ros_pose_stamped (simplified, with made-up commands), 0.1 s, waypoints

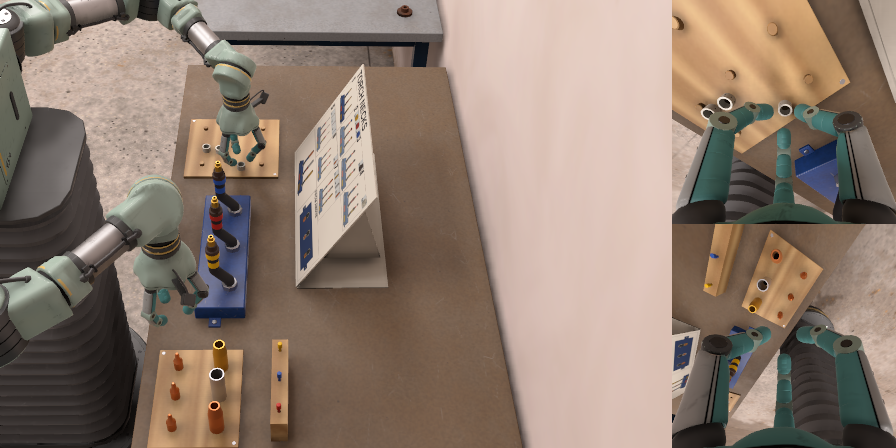R 423 -337 259, 0 0 -100, -100 0 0, 34, tips 0 -26 147, 22 13 146, -22 13 146. L 497 276 49, 0 0 -100, 99 -17 0, 29, tips 0 22 146, 19 -11 146, -19 -11 147. Base. Camera 627 -1221 1375, 5 69 -72, 100 -3 3
right_pose: {position: {x: 0.4226, y: -0.3369, z: 0.2589}, orientation: {x: 0.706, y: -0.708, z: -0.002, w: 0.000}}
right_gripper: {position: 0.0345}
right_thumb: {thumb_x: 0.0000, thumb_y: -0.0256, thumb_z: 0.1465}
right_index: {index_x: 0.0216, index_y: 0.0127, index_z: 0.1463}
right_middle: {middle_x: -0.0216, middle_y: 0.0127, middle_z: 0.1463}
left_pose: {position: {x: 0.4972, y: 0.2763, z: 0.0486}, orientation: {x: 0.765, y: 0.644, z: 0.000, w: 0.002}}
left_gripper: {position: 0.0286}
left_thumb: {thumb_x: 0.0000, thumb_y: 0.0221, thumb_z: 0.1461}
left_index: {index_x: 0.0192, index_y: -0.0114, index_z: 0.1460}
left_middle: {middle_x: -0.0194, middle_y: -0.0112, middle_z: 0.1465}
base: {forward: 0.0000, left: 0.0000, turn_left: 0.000}

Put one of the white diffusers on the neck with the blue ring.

right_pose: {position: {x: 0.4226, y: -0.3371, z: 0.2588}, orientation: {x: 0.706, y: -0.708, z: -0.002, w: 0.000}}
right_gripper: {position: 0.0352}
right_thumb: {thumb_x: 0.0000, thumb_y: -0.0251, thumb_z: 0.1463}
right_index: {index_x: 0.0218, index_y: 0.0124, index_z: 0.1460}
right_middle: {middle_x: -0.0218, middle_y: 0.0132, middle_z: 0.1460}
left_pose: {position: {x: 0.4978, y: 0.2749, z: 0.0275}, orientation: {x: 0.762, y: 0.647, z: -0.001, w: 0.000}}
left_gripper: {position: 0.0281}
left_thumb: {thumb_x: 0.0000, thumb_y: 0.0222, thumb_z: 0.1461}
left_index: {index_x: 0.0179, index_y: -0.0099, index_z: 0.1461}
left_middle: {middle_x: -0.0189, middle_y: -0.0105, middle_z: 0.1465}
base: {forward: 0.0000, left: 0.0006, turn_left: 0.000}
